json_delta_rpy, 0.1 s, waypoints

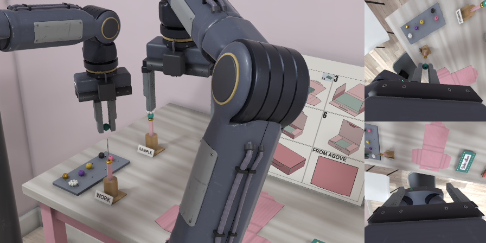R 367 -87 305, 0 0 -100, 0 -100 0, 110. L 474 132 180, -1 0 -100, 66 -75 0, 15. Base. Camera -455 -413 717, 83 33 -44, 36 -93 -1

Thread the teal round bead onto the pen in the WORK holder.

{"right": {"position": {"x": -0.2, "y": 0.2, "z": 0.0}, "rotation": {"roll": 0.0, "pitch": -0.1, "yaw": 0.0}}, "left": {"position": {"x": 0.0, "y": 0.0, "z": -15.0}, "rotation": {"roll": 0.0, "pitch": 0.0, "yaw": -0.1}, "grip": 0.11}, "base": {"forward": 1.0, "left": -0.2, "turn_left": 0.0}}
